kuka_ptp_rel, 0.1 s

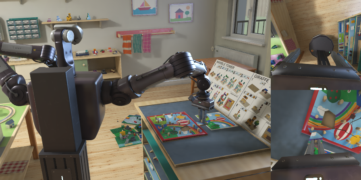R joints 30 122 -52 96 -69 25 126, 255 -635 72, 0 -1 -100, 73 68 0, 11. L joints 162 43 -117 141 -65 51 -173, 283 138 205, 0 0 -100, 0 -100 0, 110. Torso joints 583. Base. Camera -983 -361 667, 95 6 -32, 5 -100 -4

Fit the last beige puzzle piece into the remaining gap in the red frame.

R: PTP_REL {A1 1.82, A2 1.51, A3 -0.30, A4 5.26, A5 0.41, A6 -0.80, A7 2.15}
R: GRIP(0.0)
L: PTP_REL {A1 0.03, A2 -0.08, A3 0.06, A4 -0.09, A5 -0.01, A6 0.10, A7 0.01}
